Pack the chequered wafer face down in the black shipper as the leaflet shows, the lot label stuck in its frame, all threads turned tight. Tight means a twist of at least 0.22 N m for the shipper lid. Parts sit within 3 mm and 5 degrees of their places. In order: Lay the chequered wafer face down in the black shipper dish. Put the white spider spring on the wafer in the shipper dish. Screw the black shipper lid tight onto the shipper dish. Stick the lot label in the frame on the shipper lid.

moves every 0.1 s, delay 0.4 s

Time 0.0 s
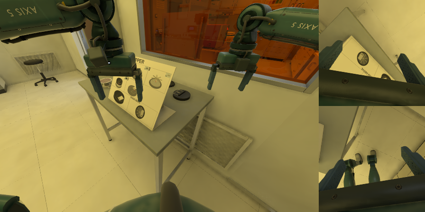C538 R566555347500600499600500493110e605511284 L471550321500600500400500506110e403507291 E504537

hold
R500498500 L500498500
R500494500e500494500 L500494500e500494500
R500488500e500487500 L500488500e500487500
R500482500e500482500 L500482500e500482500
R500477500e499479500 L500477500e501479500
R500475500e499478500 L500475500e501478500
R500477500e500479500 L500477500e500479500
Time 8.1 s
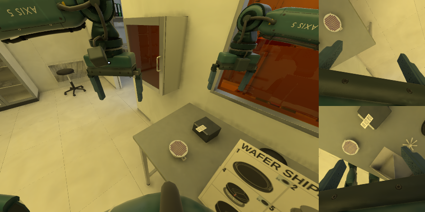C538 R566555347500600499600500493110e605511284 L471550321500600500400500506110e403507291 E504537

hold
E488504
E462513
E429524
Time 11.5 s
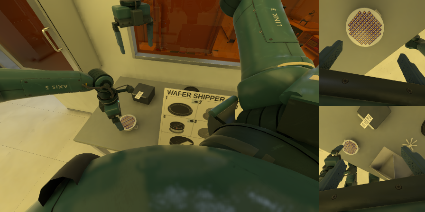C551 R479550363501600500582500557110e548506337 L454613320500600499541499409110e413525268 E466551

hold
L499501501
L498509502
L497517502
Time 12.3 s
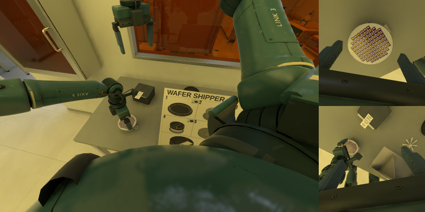C551 R479550363501600500582500557110e548506338 L456625326499600500552501414110e418533272 E466551

hold
L500501500
hold
hold
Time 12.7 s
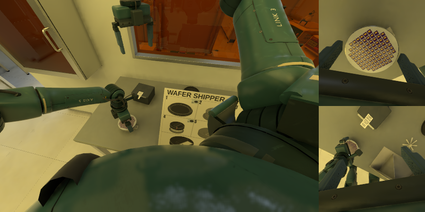C551 R479550363501600500582500557110e548506337 L456631326499600500552500414110e419538272 E466551

L500500500500500499487
hold
hold
hold
hold
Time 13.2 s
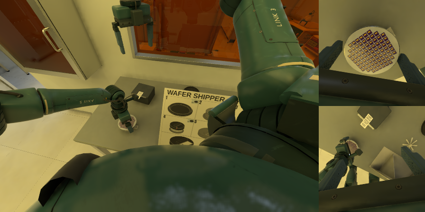C551 R479550363501600500582500557110e548506337 L456632326499600500552501414110e419539273 E466551

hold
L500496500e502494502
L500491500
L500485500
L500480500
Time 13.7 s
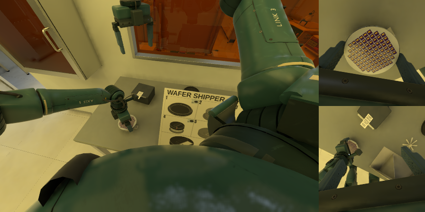C551 R479550363501600500582500557110e548506337 L456632326500600500552500414099e419539272 E466551

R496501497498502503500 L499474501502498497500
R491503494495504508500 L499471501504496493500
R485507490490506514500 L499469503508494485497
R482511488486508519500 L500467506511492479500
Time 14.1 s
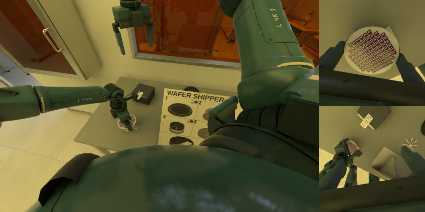C551 R479551363501600500582500557110e549506338 L456629326500600500552500414099e419536272 E466551

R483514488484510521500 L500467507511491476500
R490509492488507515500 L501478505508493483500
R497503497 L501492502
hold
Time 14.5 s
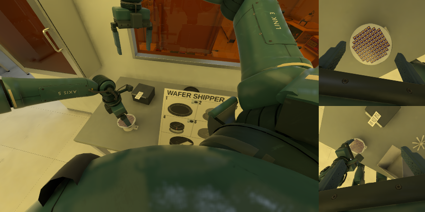C551 R476552361493600495584509553110e551509339 L456619326508600505555500417098e410530267 E466551

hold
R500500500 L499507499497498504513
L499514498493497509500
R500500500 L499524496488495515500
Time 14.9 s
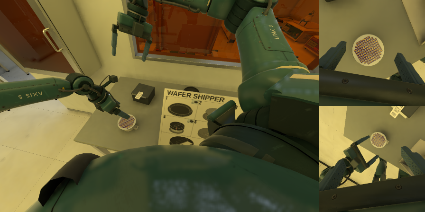C551 R471556357468592478584539539110e557516341 L456608328533592521564495423097e399530258 E466551

L499530496486493519500
R499500500 L499527497488494517500
R499500500500500499500 L500521497491496513500
L500511498496498507500
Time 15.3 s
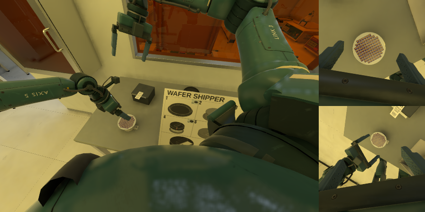C551 R471556357468592478584538539110e557516341 L456610328527595517566495425110e402530261 E466551

L500504499499499503500
hold
hold
L500508500
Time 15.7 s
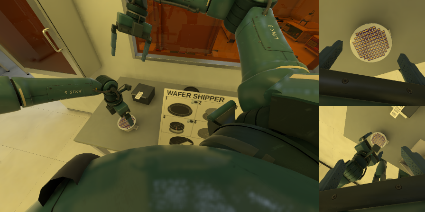C551 R470556357468592478584538539110e556516341 L455621327504600502572498431110e417532271 E466551

L499517500
L499521500
L500518501
L501514500
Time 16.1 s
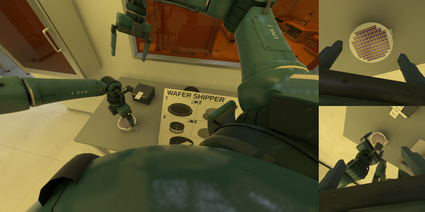C551 R470556357469592478584538539110e556516341 L455623326500600500573500432110e418532272 E466551

L500509500
L500505500
hold
hold
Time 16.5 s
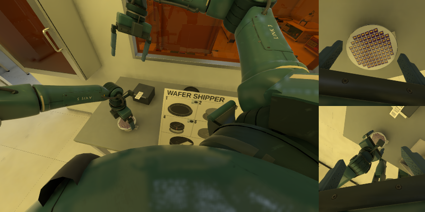C551 R470556357469592478584538539110e557516341 L455630327500600500573500432110e419537273 E466551

hold
L500500500500500500486
hold
hold
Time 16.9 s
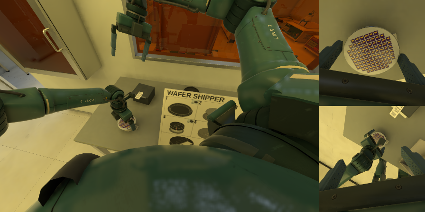C551 R470556357469592478584538539110e556516341 L455633327500600500573500432110e420539273 E466551

hold
hold
hold
L500495500
L500490500
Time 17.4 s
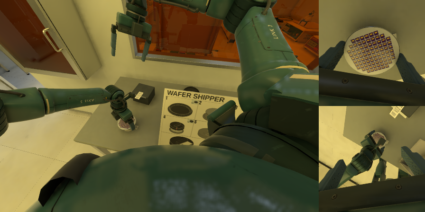C551 R470556357469592478584538539110e556516341 L455633327500600500573500432099e420539273 E466551

L500483500
R499500499500500501500 L500478500500500499500
R495500498498502503500 L500475502503499494500
R490501496494504506500 L501474504507497489500
R487505494490505511500 L502473508511496482500
R486510493487506514500 L504472511513495476500e461501474
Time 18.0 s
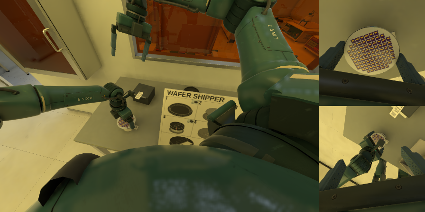C551 R470556357469592478584538539110e556516341 L455629327500600500573500432099e419536272 E466551

R489513494485507515500 L506472512514494472500e461510471
R493515495484507515500 L507472512514494471500
R497515496484506515500 L508472513513495472500
R501515497484505515500 L509471514513496472500
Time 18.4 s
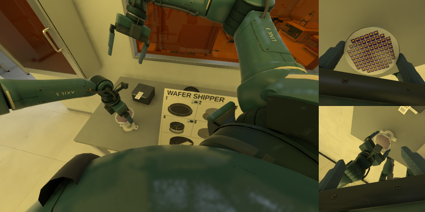C551 R467557355459587473582549531110e558520341 L456617329516598511575495434099e409531267 E466551

R505514498484505514500 L510471514513496472500
R508515499483505514500 L510470514512496471500
R512515499483504513500e518523493 L510470514512497471500
R516515500483503513500e517523492 L511470515512497470500
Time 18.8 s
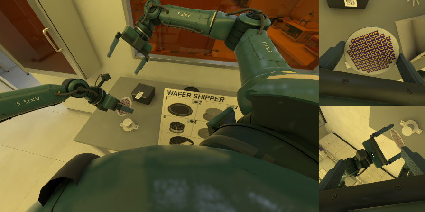C551 R463563352438567459570570509110e565531342 L459605334552579533575477438099e394539254 E466551

R519515501483503514500e515522492 L512470515512498470500
R521515501483502513500 L513471515511499471500
R517513500485501511500 L513476513509499476500
R511509498489501508500 L512482511507499482500
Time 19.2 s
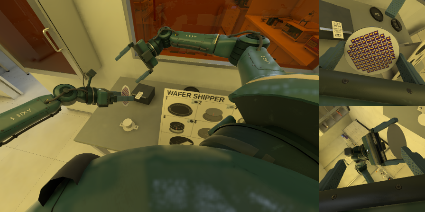C551 R466569352425545452556582488110e573542340 L463594339574549546566461436099e391558246 E466551

R505504497495500504500 L507490506504500490500
R501501499
hold
hold
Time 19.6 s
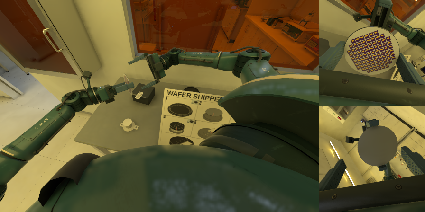C551 R475576352416513447537585462110e578551336 L469580346584502554546447429099e401579245 E466551

R492499494
R484499489
R482499488499500500500
R485500491
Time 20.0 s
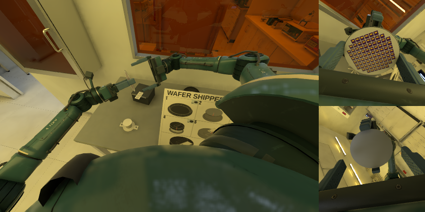C551 R476578351416508447534584458110e579553336 L471578348584492554542446427099e406583246 E466551

R491500494
R494501496
R497501498
hold
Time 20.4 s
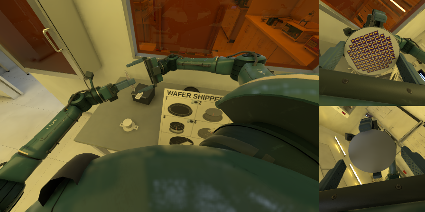C551 R471577348416507446534584458110e577554337 L471578348584492554542446427099e406583246 E466551

R500500500
hold
R500500500500500500486
hold
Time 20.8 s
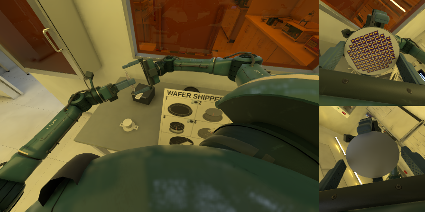C551 R467577346416507446534584457110e575555337 L471578348584492554542446427099e406583246 E466551

hold
hold
hold
hold
L501501500500500500511
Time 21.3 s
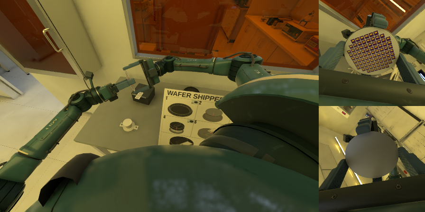C551 R467578346416507446534584458099e575555337 L471578348584492554542446427099e406583246 E466551

hold
L500500500
hold
R501500501 L497500498
R504500502 L493500496
R508500505500500499500 L490501494
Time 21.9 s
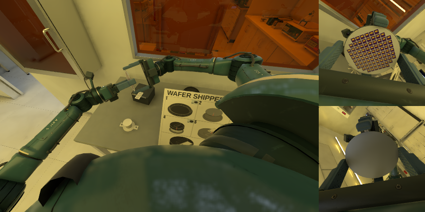C551 R467577346416507446534584458099e575555337 L471578348584492554542446427108e406583246 E466551

R513501507500500497500 L487501492
R518506510500500493500 L490501493
R524513513499501488500 L495500497
R531519517499502482500e512485497
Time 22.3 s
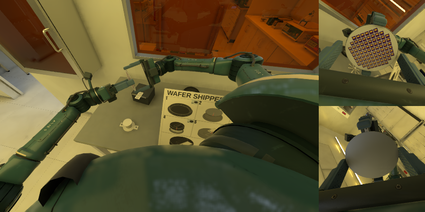C551 R469577346416507446534584457099e576555337 L469578347584492554542446427110e405583245 E466551

R538524520498504477500e512483497
R541526522498505475500
R543528522499506474500
R542528522500507474500
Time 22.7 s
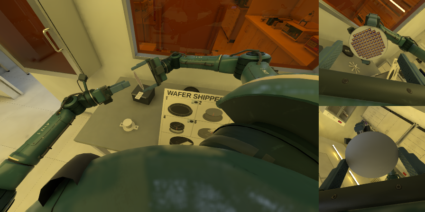C551 R478581352417519447545578456099e579552336 L466578345584492554542446427110e403583242 E466551

R542527523500508475500
R543526523500509476500
R543526524501510476500
R543526524502511476500
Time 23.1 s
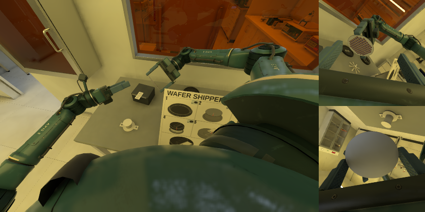C551 R496593361426548453567555450099e585546334 L466579345584492554542446427110e403583242 E466551

R544527524503512476500e502493500
R543526524504513477500e500493501
R545525525505514478500
R544525524506514479500
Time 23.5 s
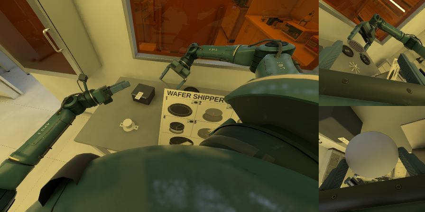C551 R512603370440570462575533442099e587544333 L466579345584492554542446427110e403583242 E466551

R544525524506514479500
R543524524507515480500
R544525525508515481500
R539523522508513483500
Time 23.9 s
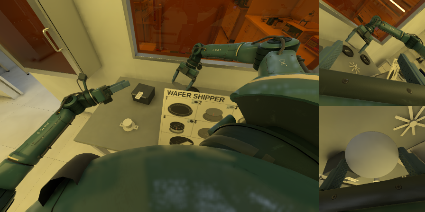C551 R534616383465591478568509427099e588541332 L466578345584492554542446427110e403583242 E466551

R530518517507511487500
R518512510505507492500
R508505504
hold
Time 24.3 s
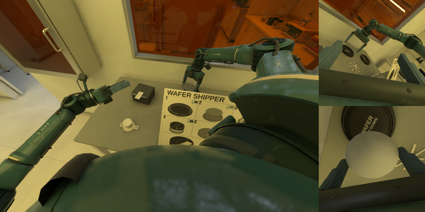C551 R553626393490599493551499414099e587542333 L466578345584492554542446427110e403583242 E466551

hold
hold
R499507499
R499514497
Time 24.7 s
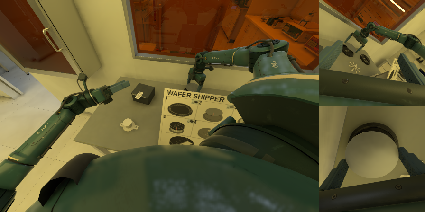C551 R560631397500600500543500410099e585543334 L466578345584492554542446427110e403583242 E466551

R499515498
R500513499
R499510500
R499508500
hold
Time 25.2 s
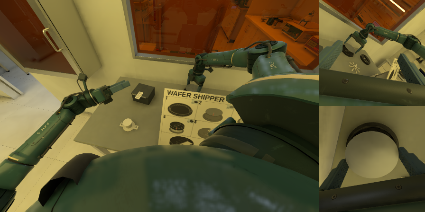C551 R560633397500600500544500410099e584544334 L466578345584492554542446427110e403583242 E466551

hold
R500501500501500500510
R500501500500500500505
R501501500500500500500
